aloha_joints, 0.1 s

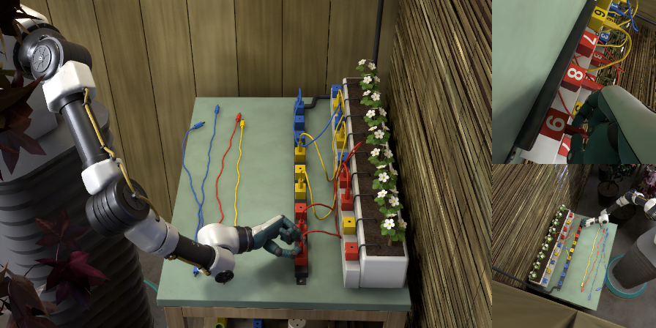R joints -39 53 70 -98 -38 95, 262 -637 65, 33 -90 -29, 94 33 6, 0, tips 13 37 105, 18 58 110, 6 45 62, -10 43 56, -22 42 51. Torso joints 439. Base. Camera -593 -1267 1242, 55 52 -65, 66 -75 -4
[-0.680, 0.917, 1.217, -1.713, -0.669, 1.655, 0.00, 0.013, 0.037, 0.105, 0.018, 0.058, 0.110, 0.006, 0.045, 0.062, -0.010, 0.043, 0.056, -0.022, 0.042, 0.051, 0.439, 0.000, 0.000, 0.000]

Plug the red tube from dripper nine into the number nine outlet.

[-0.686, 0.918, 1.226, -1.696, -0.663, 1.638, 0.00, 0.014, 0.038, 0.103, 0.018, 0.055, 0.108, 0.006, 0.045, 0.062, -0.011, 0.043, 0.055, -0.021, 0.041, 0.051, 0.438, 0.000, 0.000, 0.000]
